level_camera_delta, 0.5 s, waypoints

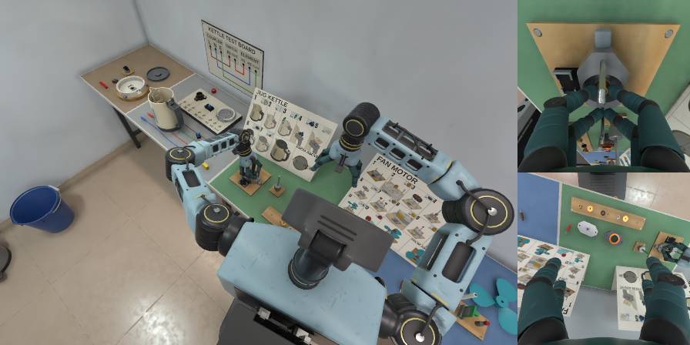R 259 648 441, 0 100 0, -90 0 44, 112, tips 19 -66 131, 19 66 131, -19 66 131, -19 -66 131. L -2 977 640, 26 94 -24, 66 1 75, 11, tips 19 12 131, 19 -15 131, -19 -8 128, -19 8 128. Base. Camera 1020, 2 83 56, 100 -2 0

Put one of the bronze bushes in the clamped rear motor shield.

R500500500500500500500 L500500500500500500510t500504500i500496500m500496500r500504500
